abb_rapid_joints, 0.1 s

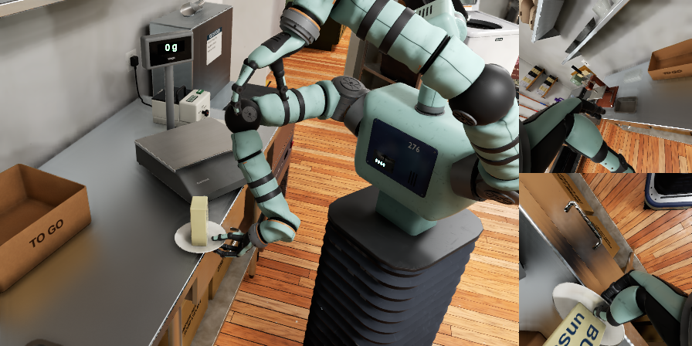R joints 92 30 -128 109 78 -105 16, 440 -244 908, 72 -70 -2, -1 1 -100, 3, tips 13 32 104, 17 47 106, 2 47 106. L joints 134 34 -80 60 133 -111 92, 506 -7 1419, 0 0 -100, -100 0 0, 81, tips 13 10 103, 18 -89 104, 3 -90 105. Torso joints 319. Camera 915 535 1701, -52 -67 -53, -82 57 8
T_ROB_R: MoveAbsJ [91.5,30.0,-128.4,109.2,78.3,-104.7,16.1], vmax, fine, tool0;
T_ROB_R: g_MoveTo 3.0;
T_ROB_R: Set_thumb [12.7,31.6,104.3];
T_ROB_R: Set_index [16.6,47.1,105.7];
T_ROB_R: Set_middle [2.1,47.2,105.7];
T_ROB_L: MoveAbsJ [134.4,34.0,-80.3,60.0,132.8,-111.4,91.8], vmax, fine, tool0;
T_ROB_L: g_MoveTo 80.6;
T_ROB_L: Set_thumb [12.7,10.3,103.3];
T_ROB_L: Set_index [17.8,-89.0,104.3];
T_ROB_L: Set_middle [3.4,-89.5,105.3];
Set_torso [318.5];

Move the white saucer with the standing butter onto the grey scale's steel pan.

T_ROB_R: MoveAbsJ [90.6,28.9,-128.3,108.5,79.9,-110.0,19.2], vmax, fine, tool0;
T_ROB_R: g_MoveTo 0.0;
T_ROB_R: Set_thumb [16.0,58.8,90.4];
T_ROB_R: Set_index [16.5,26.7,96.1];
T_ROB_R: Set_middle [3.6,36.2,99.8];
T_ROB_L: MoveAbsJ [134.6,34.0,-80.2,59.8,132.9,-111.6,91.8], vmax, fine, tool0;
Set_torso [317.3];
